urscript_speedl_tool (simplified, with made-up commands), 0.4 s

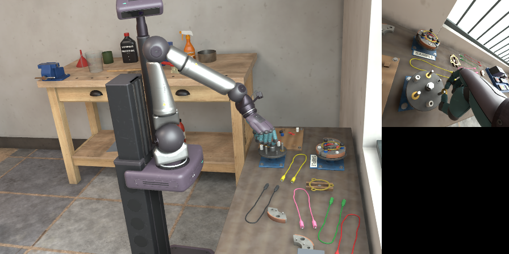R 215 751 1507, 0 100 0, 70 0 -72, 5, tips 18 32 106, 19 60 108, 7 45 64, -10 43 57, -22 41 52. Base. Camera 829, -4 39 92, 99 10 0

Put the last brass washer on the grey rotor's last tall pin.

speedl(in_tool([-0.003, 0.005, 0.016, 0.00, 0.00, 0.00]), a=5)
rq_move(250)
set_thumb([0.000, 0.000, 0.000])
set_index([0.000, 0.000, 0.000])
set_middle([0.000, 0.000, 0.000])
set_ring([0.000, 0.000, 0.000])
set_little([0.000, 0.000, 0.000])
set_base([0.000, 0.000, 0.000])
